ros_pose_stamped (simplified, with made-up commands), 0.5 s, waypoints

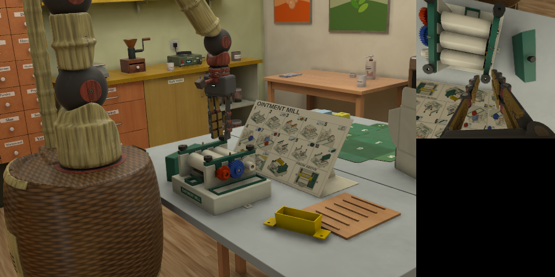R 459 58 873, 0 0 -100, -31 95 0, 30. Base. Camera -219 -1152 1254, 44 85 -28, 88 -47 -6
pose: {position: {x: 0.4587, y: 0.0578, z: 0.8730}, orientation: {x: 0.159, y: -0.987, z: 0.001, w: 0.001}}
gripper: {position: 0.0295}
base: {forward: 0.0000, left: 0.0000, turn_left: 0.000}

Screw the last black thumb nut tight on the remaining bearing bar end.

pose: {position: {x: 0.4585, y: 0.0573, z: 0.8731}, orientation: {x: 0.657, y: -0.754, z: 0.001, w: 0.002}}
base: {forward: 0.0001, left: 0.0000, turn_left: 0.000}
